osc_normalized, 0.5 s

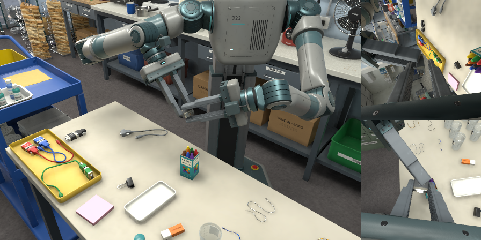R 568 -286 218, 48 46 -75, 52 -83 -17, 30. L 587 -274 215, -22 -91 -35, 19 31 -93, 32. Camera 1348 -316 680, -84 2 -54, 3 100 0

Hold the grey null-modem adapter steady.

[0.002, -0.004, 0.003, 0.003, 0.001, -0.008, 0.30, 0.001, 0.006, -0.003, 0.002, 0.002, 0.013, 1.00]
